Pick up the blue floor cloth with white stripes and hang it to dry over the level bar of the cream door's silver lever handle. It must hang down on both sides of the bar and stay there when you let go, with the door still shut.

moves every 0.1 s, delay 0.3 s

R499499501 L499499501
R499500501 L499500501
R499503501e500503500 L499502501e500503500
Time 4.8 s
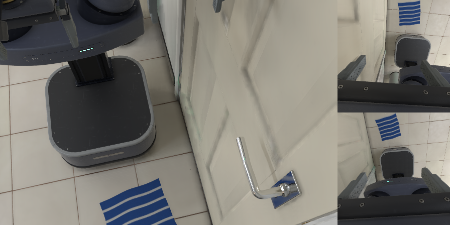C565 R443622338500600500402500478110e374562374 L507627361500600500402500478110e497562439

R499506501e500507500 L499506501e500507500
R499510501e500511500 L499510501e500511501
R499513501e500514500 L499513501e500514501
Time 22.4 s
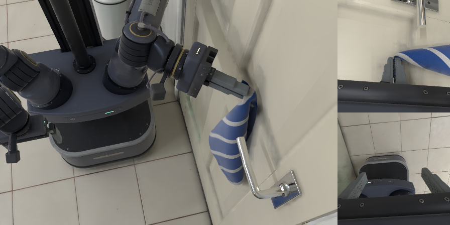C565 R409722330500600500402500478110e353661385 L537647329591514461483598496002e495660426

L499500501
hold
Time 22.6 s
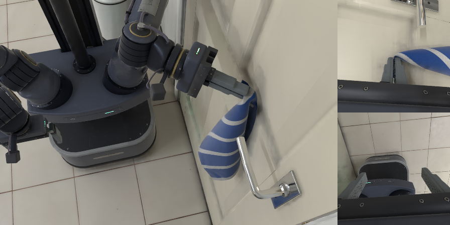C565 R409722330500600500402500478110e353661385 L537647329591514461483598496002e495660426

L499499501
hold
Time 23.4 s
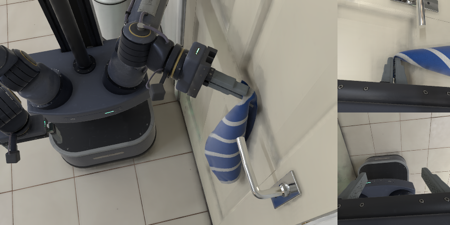C565 R409722330500600500402500478110e353661385 L537647329591514461483598496002e495660426

hold
hold
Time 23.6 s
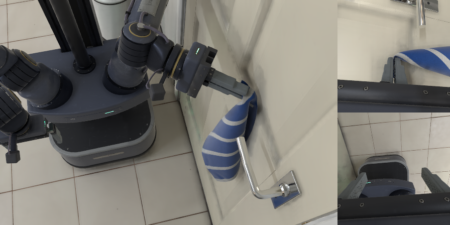C565 R409722330500600500402500478110e353661385 L537647329591514461483598496002e495660426

hold
hold
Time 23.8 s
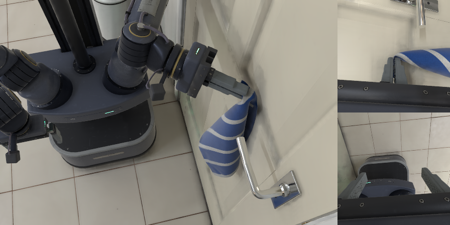C565 R409722330500600500402500478110e353661385 L537647329591514461483598496002e495660426

hold
hold
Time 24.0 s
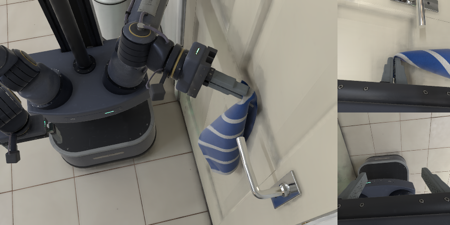C565 R409722330500600500402500478110e353661385 L537647329591514461483598496002e495660426

hold
hold
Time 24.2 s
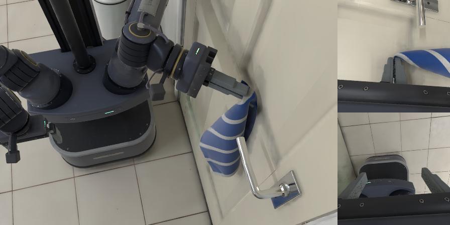C565 R409722330500600500402500478110e353661385 L537647329591514461483598496002e495660426

hold
hold
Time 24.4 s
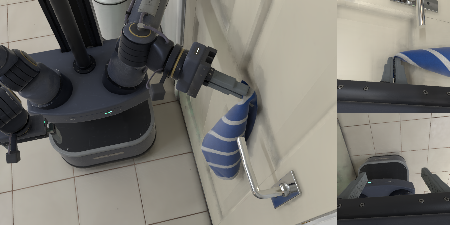C565 R409722330500600500402500478110e353661385 L537647329591514461483598496002e495660426

hold
hold
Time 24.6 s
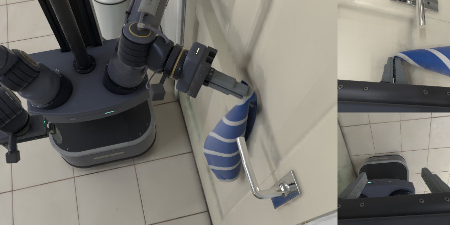C565 R409722330500600500402500478110e353661385 L537647329591514461483598496002e495660426

hold
hold
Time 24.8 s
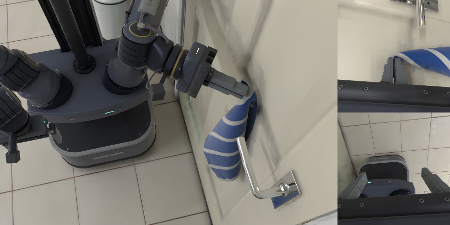C565 R409722330500600500402500478110e353661385 L537647329591514461483598496002e495660426

hold
hold
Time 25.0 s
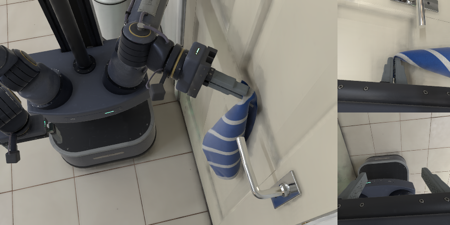C565 R409722330500600500402500478110e353661385 L537647329591514461483598496002e495660426

hold
hold
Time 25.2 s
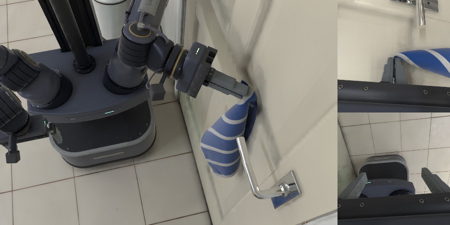C565 R409722330500600500402500478110e353661385 L537647329591514461483598496002e495660426

hold
hold
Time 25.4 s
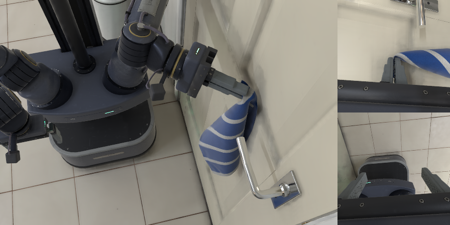C565 R409722330500600500402500478110e353661385 L537647329591514461483598496002e495660426

hold
hold
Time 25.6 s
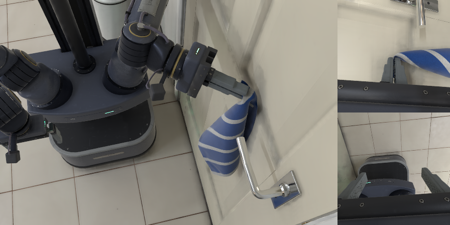C565 R409722330500600500402500478110e353661385 L537647329591514461483598496002e495660426

hold
hold
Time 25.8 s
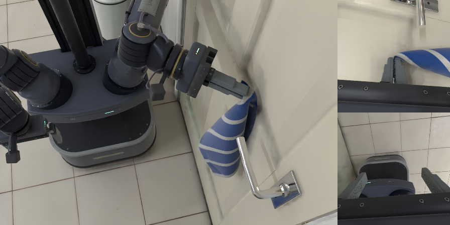C565 R409722330500600500402500478110e353661385 L537647329591514461483598496002e495660426

hold
hold
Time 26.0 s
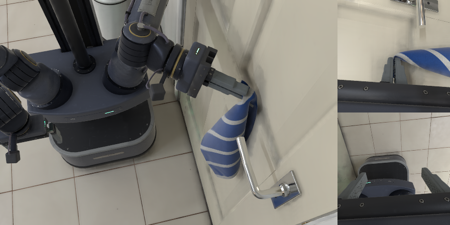C565 R409722330500600500402500478110e353661385 L537647329591514461483598496002e495660426

hold
hold
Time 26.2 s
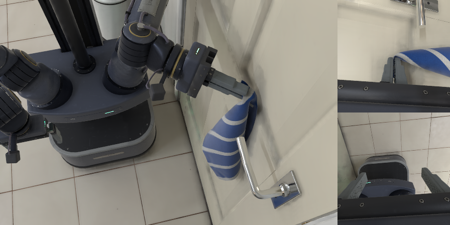C565 R409722330500600500402500478110e353661385 L537647329591514461483598496002e495660426

L503499491
L507499480
L509499470
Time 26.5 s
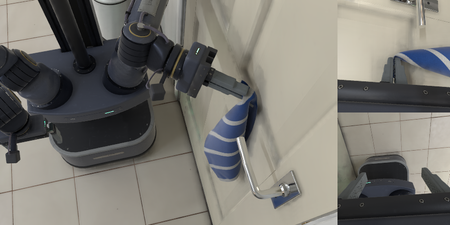C565 R409722330500600500402500478110e353661385 L537647329591514461483598496002e495660426

L509499466
L509499463
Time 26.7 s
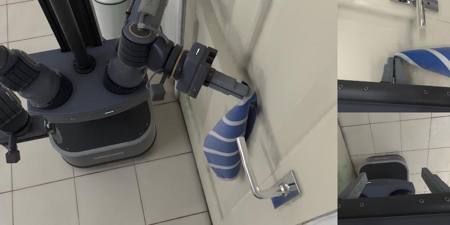C565 R409722330500600500402500478110e353661385 L537647328591514461483598496002e494660425

L508498462
L508498463
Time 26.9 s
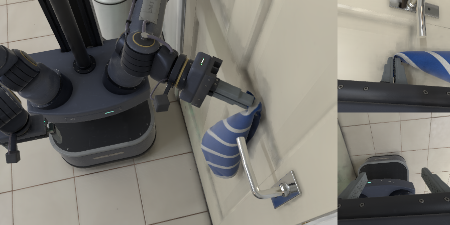C565 R409722330500600500402500478110e353661385 L539647322591514462483598496002e491659420

L507498463
L503497464
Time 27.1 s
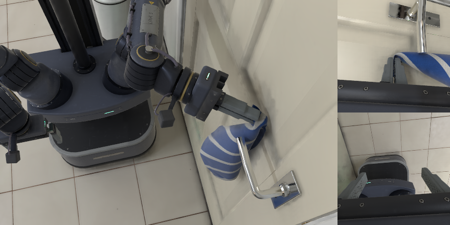C565 R409722330500600500402500478110e353661385 L541647314591514462483598496002e487659412

L497494465499500500500
L486488475497500501500
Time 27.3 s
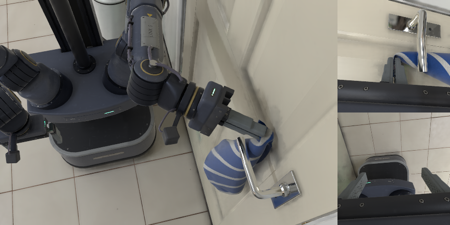C565 R409722330500600500402500478110e353661385 L543647306591515462483598496002e484660404

L476483484495501502500
L468483490493501504500
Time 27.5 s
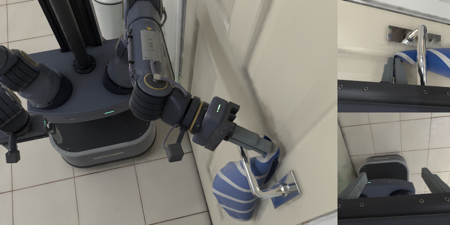C565 R409722330500600500402500478110e353661385 L544646298591515462483598496002e482663395

L467489491491500505500
L466498490488500507500
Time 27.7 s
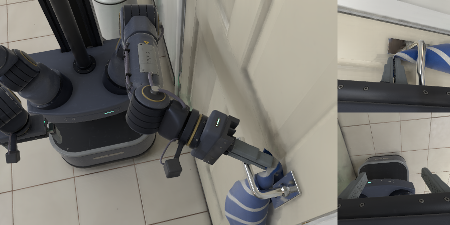C565 R409722330500600500402500478110e353661385 L542645292591515462482598495002e480666387

L466506490485500509500
L470513492484500510500
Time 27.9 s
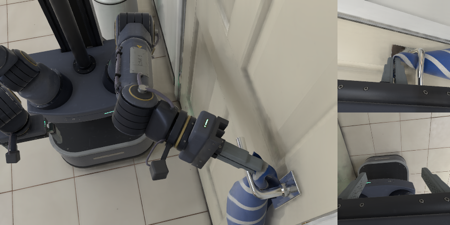C565 R409722330500600500402500478110e353661385 L536641290590515460479597490002e477668382

L475519493484500511500
L481523495484500511500
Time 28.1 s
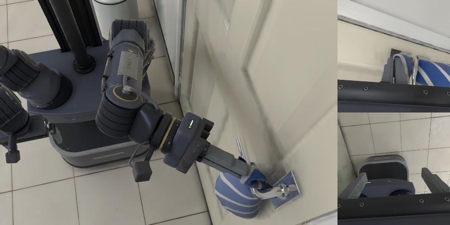C565 R409722330500600500402500478110e353661385 L529640288590516459475595483002e474670379

L485528496483500511500
L490530498483500510500
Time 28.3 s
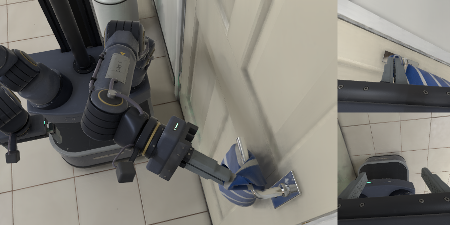C565 R409722330500600500402500478110e353661385 L522643285589518457468591472002e472670380

L493532498484500511500
L497533499484501511500
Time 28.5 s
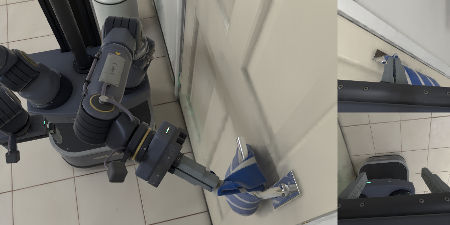C565 R409722330500600500402500478110e353661385 L518648284587519455462584462002e471668382

L501534501483500511500
L503533502484500511500
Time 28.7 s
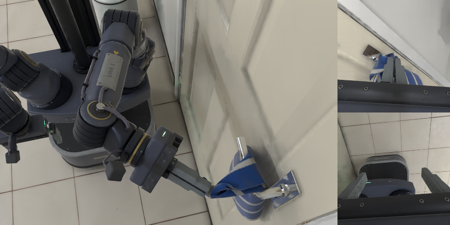C565 R409722330500600500402500478110e353661385 L516654283586520453456576452002e471666386

L505534502484500511500
L508533503484500511500
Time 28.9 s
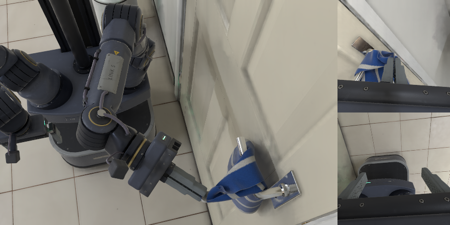C565 R409722330500600500402500478110e353661385 L515661283584520450451566444002e471665389

L509531504483501511500
L510528504483501511500e502497508
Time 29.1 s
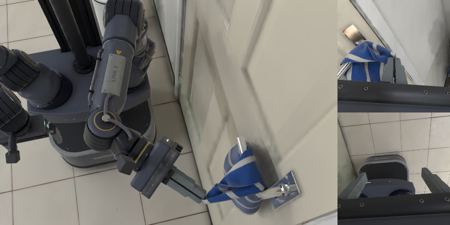C565 R409722330500600500402500478110e353661385 L516668283583521448446556437002e472663392

L512528504483500511500
L512526504485500510500
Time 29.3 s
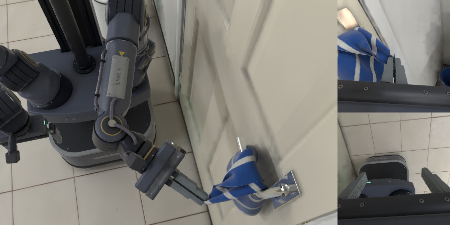C565 R409722330500600500402500478110e353661385 L517675283581520445442544431002e474663394

L512524505486500509500
L510519505489500507500
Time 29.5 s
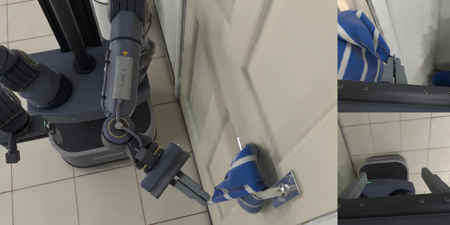C565 R409722330500600500402500478110e353661385 L519681284579520442439531427002e474662396

L508516504492500505500
L506513503494500504500
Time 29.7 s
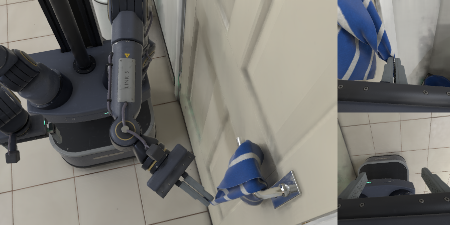C565 R409722330500600500402500478110e353661385 L522687285578519440438518424002e475662397

L505512503495500504500
L503507502
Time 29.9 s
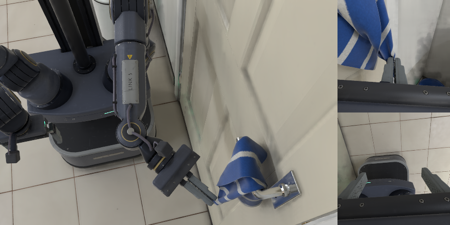C565 R409722330500600500402500478110e353661385 L524691285577517439437508423002e475661397

hold
hold
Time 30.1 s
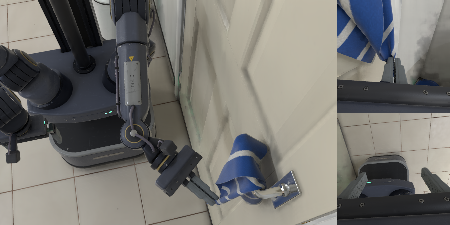C565 R409722330500600500402500478110e353661385 L525694286577517438437504423002e476661397

hold
hold
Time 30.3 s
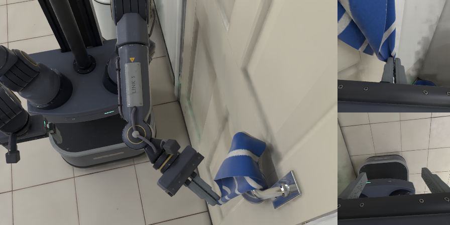C565 R409722330500600500402500478110e353661385 L526696286576517438437500423002e476661397

hold
hold
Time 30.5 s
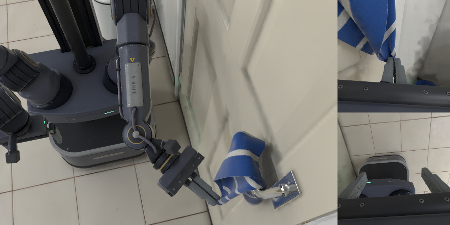C565 R409722330500600500402500478110e353661385 L526696286576517438437500423002e476661397

hold
hold
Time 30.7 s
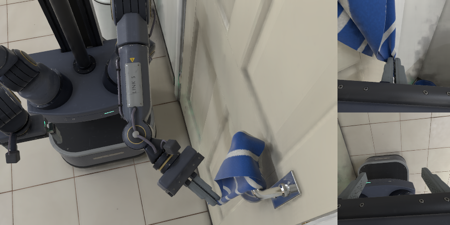C565 R409722330500600500402500478110e353661385 L526696286576517438437500423002e476661397

hold
hold
